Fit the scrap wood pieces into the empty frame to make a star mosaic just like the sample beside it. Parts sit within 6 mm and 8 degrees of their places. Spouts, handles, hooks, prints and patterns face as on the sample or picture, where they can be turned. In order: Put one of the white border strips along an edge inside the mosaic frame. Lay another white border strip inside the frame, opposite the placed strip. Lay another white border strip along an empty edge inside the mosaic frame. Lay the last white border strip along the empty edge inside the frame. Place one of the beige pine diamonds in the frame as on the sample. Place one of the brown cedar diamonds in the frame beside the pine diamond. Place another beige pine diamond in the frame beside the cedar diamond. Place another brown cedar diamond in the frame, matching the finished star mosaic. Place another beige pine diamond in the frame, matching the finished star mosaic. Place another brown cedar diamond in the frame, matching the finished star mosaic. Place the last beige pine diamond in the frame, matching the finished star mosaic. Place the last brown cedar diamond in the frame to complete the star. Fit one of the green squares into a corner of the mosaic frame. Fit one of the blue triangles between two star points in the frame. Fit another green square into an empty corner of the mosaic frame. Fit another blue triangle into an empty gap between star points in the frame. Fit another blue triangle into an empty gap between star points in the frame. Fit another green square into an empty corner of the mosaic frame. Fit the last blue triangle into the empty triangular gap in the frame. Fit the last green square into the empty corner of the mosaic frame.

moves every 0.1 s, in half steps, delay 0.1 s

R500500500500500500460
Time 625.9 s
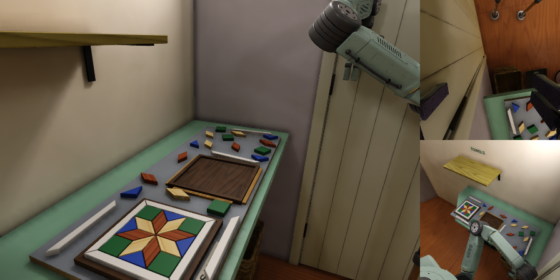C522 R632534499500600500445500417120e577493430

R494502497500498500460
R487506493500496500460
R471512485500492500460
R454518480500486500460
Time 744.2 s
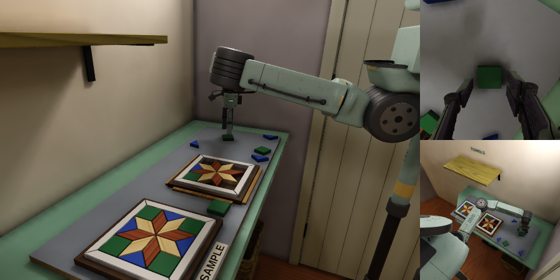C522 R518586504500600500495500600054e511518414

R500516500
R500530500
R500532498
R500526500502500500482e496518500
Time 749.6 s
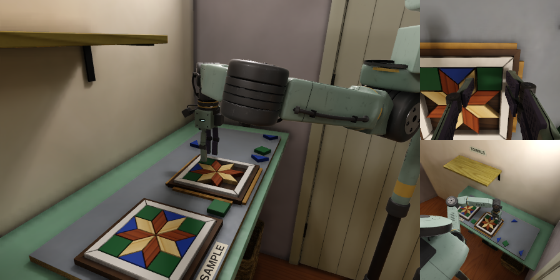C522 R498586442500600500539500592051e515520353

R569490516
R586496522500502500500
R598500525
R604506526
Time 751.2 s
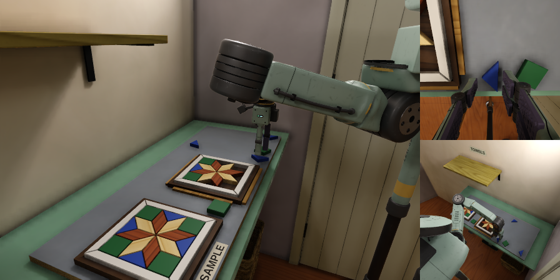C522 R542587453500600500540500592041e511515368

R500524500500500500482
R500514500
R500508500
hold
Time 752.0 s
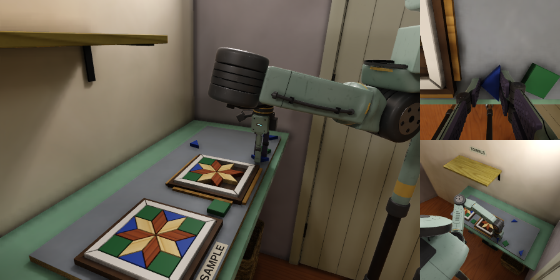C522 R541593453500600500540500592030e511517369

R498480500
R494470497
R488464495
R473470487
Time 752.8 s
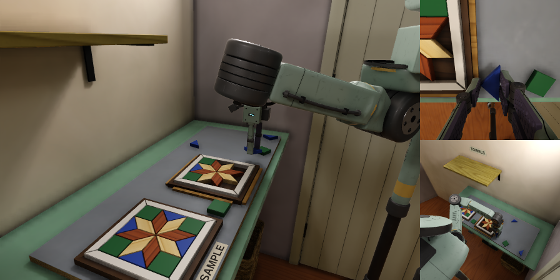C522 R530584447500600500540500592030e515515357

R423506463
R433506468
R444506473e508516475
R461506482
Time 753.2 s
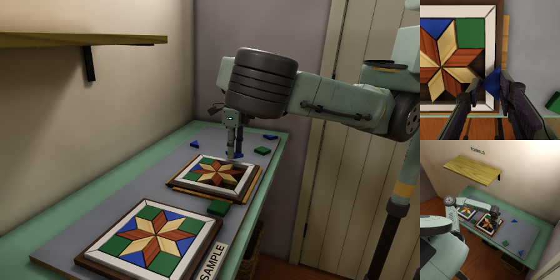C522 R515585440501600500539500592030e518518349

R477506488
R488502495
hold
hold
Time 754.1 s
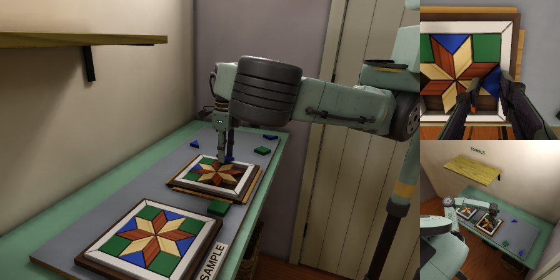C522 R510587438500600500539500592030e518519348

R500512500
R500510500
R500508500
hold
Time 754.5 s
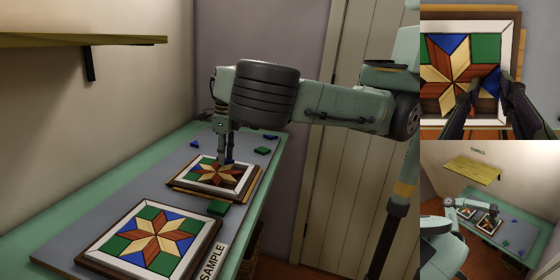C522 R510589438500600500539500592030e518520348

hold
hold
R500500500500498500510
R500500500500498500506
R500500500500500500500
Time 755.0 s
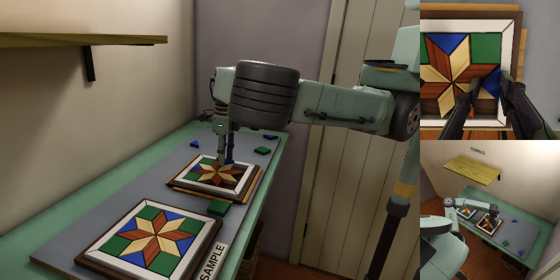C522 R510589438500600500538500592035e518520348

hold
hold
hold
R500490500
R502480500
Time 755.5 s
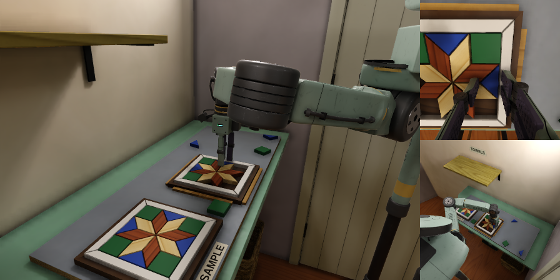C522 R510588438500600500538500592036e518520348

R507472509
R514470519500500500504
R527478537500498500500
R540490550
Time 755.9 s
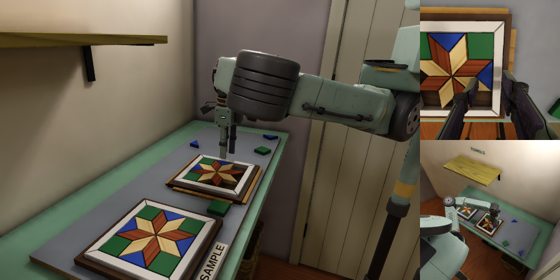C522 R512583441500600500538500592039e518517350

R550496565500498500500
R557500574500496500500
R561500578500496500500
R561500578500496500500
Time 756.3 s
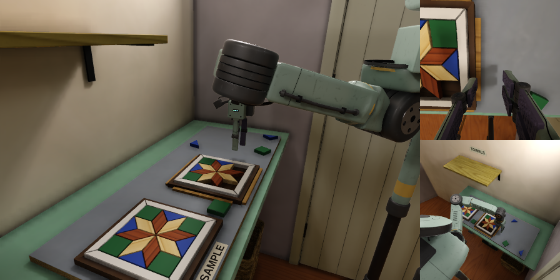C522 R526582458500600500536500593040e512514369

R561500578502496500500
R559500576502496500500
R559500578e495502594
R559500578500496498500
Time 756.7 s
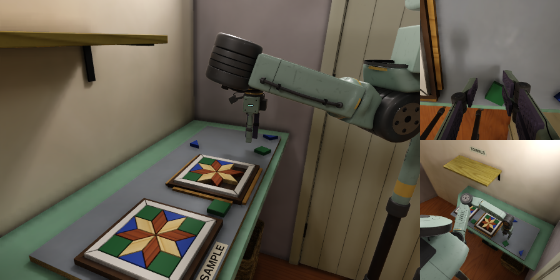C522 R537582473499600500533500594040e510512385

R561500578
R561502576502496500500
R561506578502496500500
R557510574
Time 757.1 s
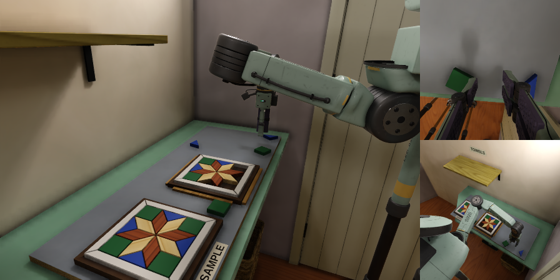C522 R551583490500600500530500595040e511512407

R552512565500498500500
R541512554502496500500
R527510537
R516506522
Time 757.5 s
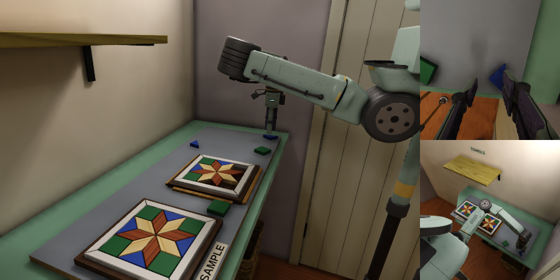C522 R561585503500600500528500596040e516513424

R509504511
hold
hold
hold
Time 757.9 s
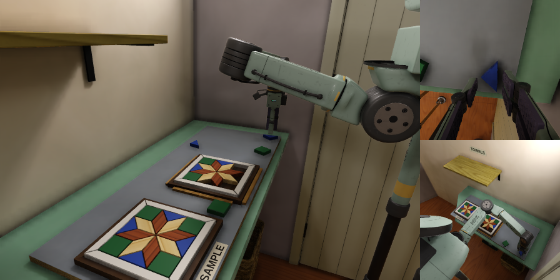C522 R563586505500600500528500596040e518514428

R498516498
R498532496
R498534496
R500526500500500500482
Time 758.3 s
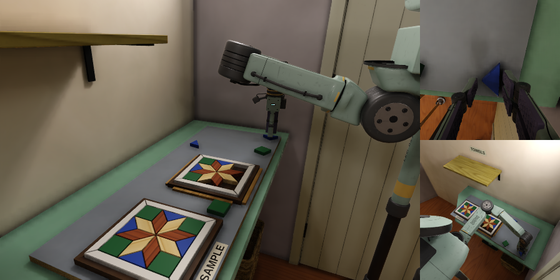C522 R562591505500600500528500596040e517516428

R500516500
R500506500
R500502500
hold
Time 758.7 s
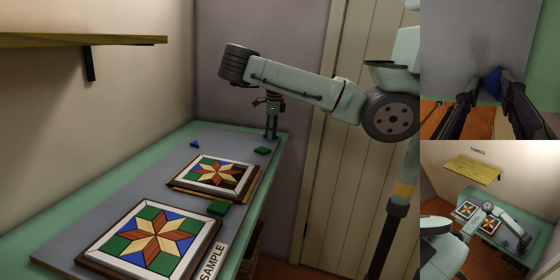C522 R562593505500600500528500596031e517517428

hold
hold
hold
R500490500
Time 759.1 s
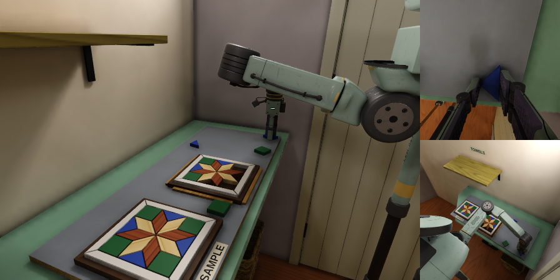C522 R562593505500600500528500596030e517517428

R500478498500502500500
R498466496500504500500
R493458489500510500500e496488484
R484462478500522500500
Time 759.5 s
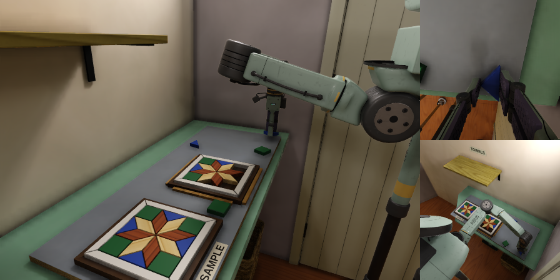C522 R562587504500600501532500595030e517514426

R475472464498536500500
R465486449498550500500
R459496440500558500500
R454500433500564500500
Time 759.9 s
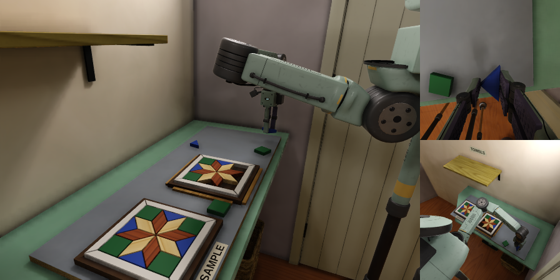C522 R555583493500600500562500578030e512514414

R452500429500568500500
R454500429498570500500
R454500431498568500500
R454500433498568500500
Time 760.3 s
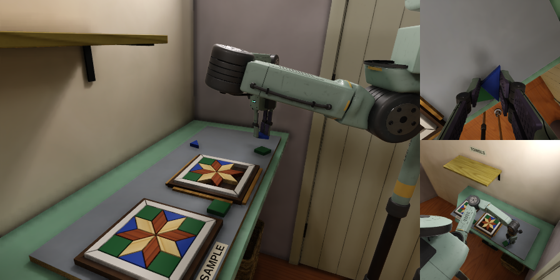C522 R545583478500600500593500537030e508518395

R452502431500568500500
R454500431500568500500
R454500431498568502500
R454500431498568502500
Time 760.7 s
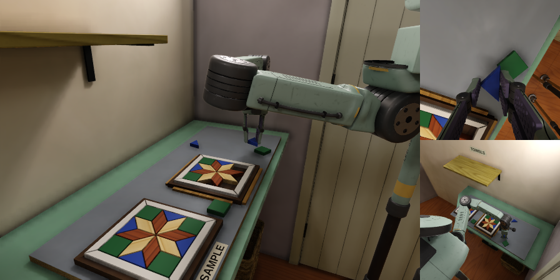C522 R534583463500600500599500486030e508522376

R454500431500568500500e514528419
R454502431500568500500e518530419
R454500433498568500500e521522428
R454500431498568500500e525522428
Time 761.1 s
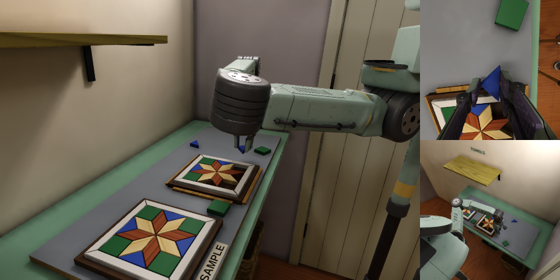C522 R524583447500600500579500438030e512528358

R454500431500566500500
R452500429500570502500
R454500431500570502500
R454502433498568500500
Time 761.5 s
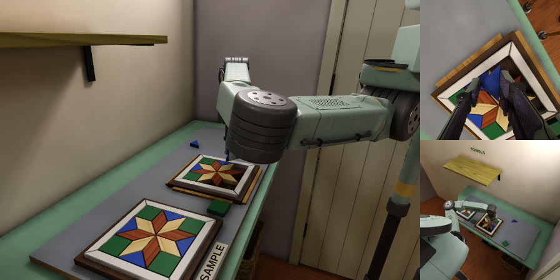C522 R515583434500600501544501410030e517532346

R452504431498568500500
R454506431500568500500
R456508436500566502500e538490453
R461512442498558502500e534482461
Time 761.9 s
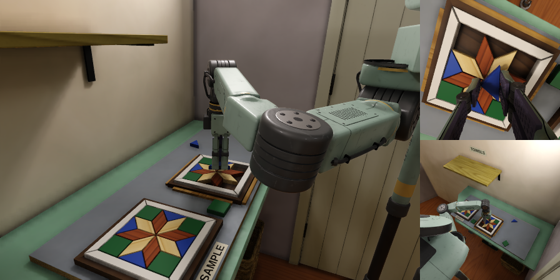C522 R504584417500600501488501401030e528535331

R468510451498548500500e527498468
R477510468500534500500e518508480
R486508481500520500500
R495504491500510502500
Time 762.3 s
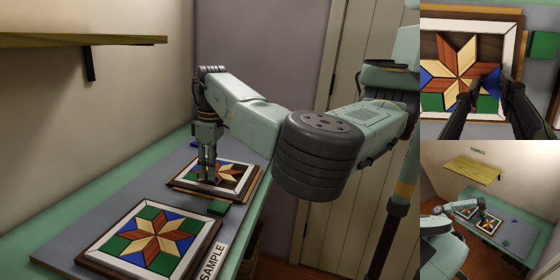C522 R498586409500600500463500407030e532535326

hold
hold
hold
R500504502
R502506502500498498500
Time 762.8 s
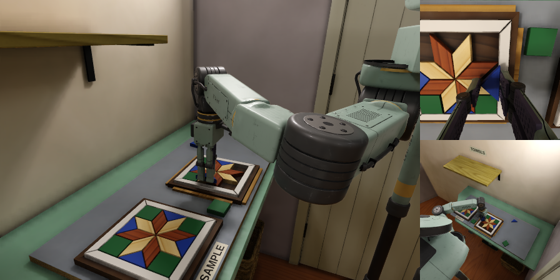C522 R498586409500600500461500408030e532535326

R502510500
R500512500
R500510500
R500506500
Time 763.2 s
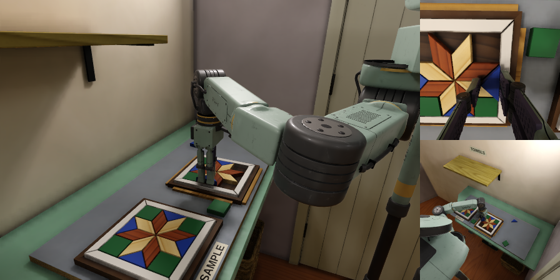C522 R498589409500600500462501408030e532537326

R500504500
hold
hold
hold
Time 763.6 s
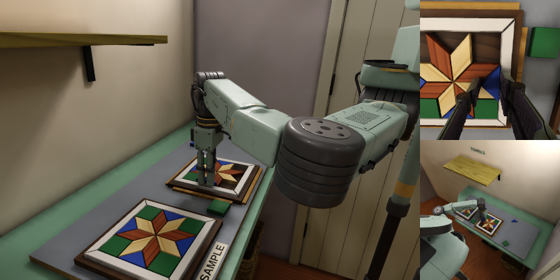C522 R498589409500600500462501408030e532537326

R500500500500500500510
R500500500500500500507
hold
hold
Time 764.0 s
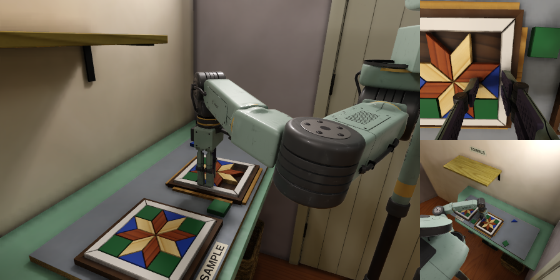C522 R498589409500600500462501408037e532537326

hold
hold
R500490500
R502480502
R507472509500496500500
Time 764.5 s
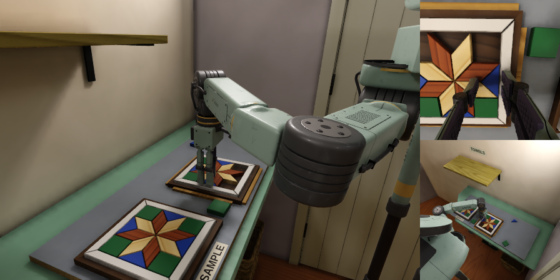C522 R499587409500600500462500407037e532536326

R514470517500490500517
R525478532498482500500
R538490548498476500500
R547496559500470500500
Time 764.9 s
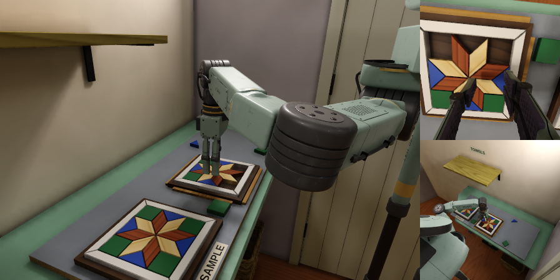C522 R503583415500600500471500404047e530533328

R554498567502464500500
R556500569500464500500
R557502574500462500500
R557500574500462500500
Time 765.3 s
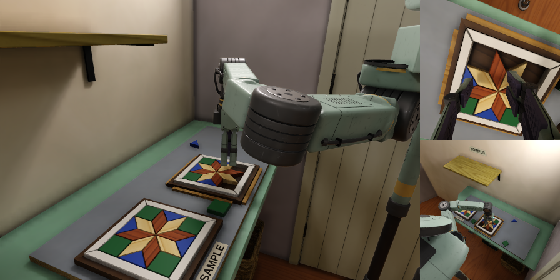C522 R516582432500600499502499400054e520528342

R556500569502462498500
R556500569502462498500
R557500574500462500500
R557500574500462500500
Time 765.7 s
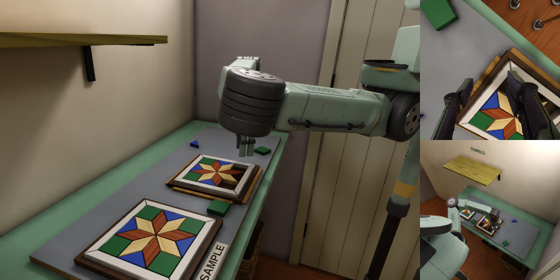C522 R529582447500600499529499404054e512523359

R558502572502462500500
R556506569502462500500
R554510569500464500500
R548512563500468498500
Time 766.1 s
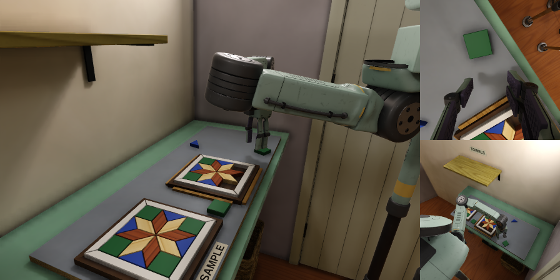C522 R541584463500600499555500416054e508519379

R542512550502472498500
R529510533502480500500
R514506519502490500500
R505504509
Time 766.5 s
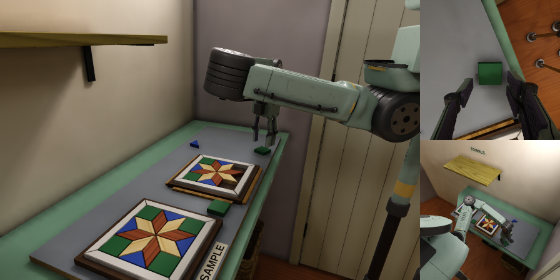C522 R548586471500600500567500426054e508518390

R502502502
R500500500500500500500
hold
R500502500
R502516498
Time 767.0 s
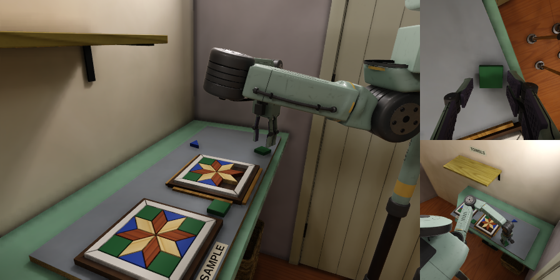C522 R548586471500600500567500426054e508518391

R502530498
R500532498
R500526498500500500482
R502516500
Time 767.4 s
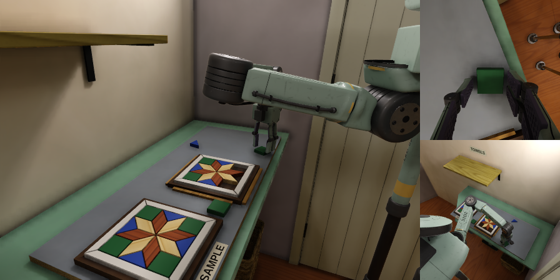C522 R548593471500600500567500426054e507521391

R502506500
R500502500
hold
hold
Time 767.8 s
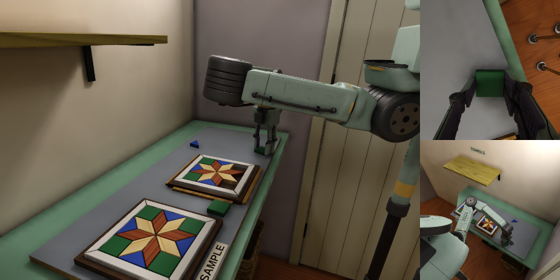C522 R548593471500600500567500426044e507522391

hold
hold
R500492500e500504500
R498480500
R496468496
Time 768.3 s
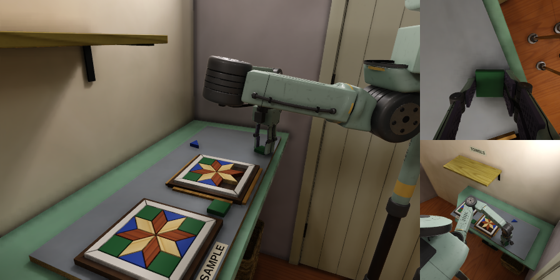C522 R548591471500600500567500426044e507522391

R493462487500496500500
R484468472500492500500
R474476457500488500500
R461486442500482500500
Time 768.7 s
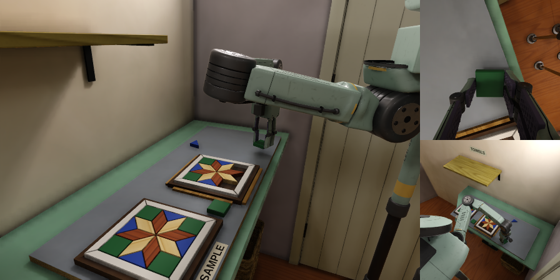C522 R545584465500600500571500430044e508518383

R452496429498476500500
R451502423498476500500
R449502419500476500500
R449502421500476500500
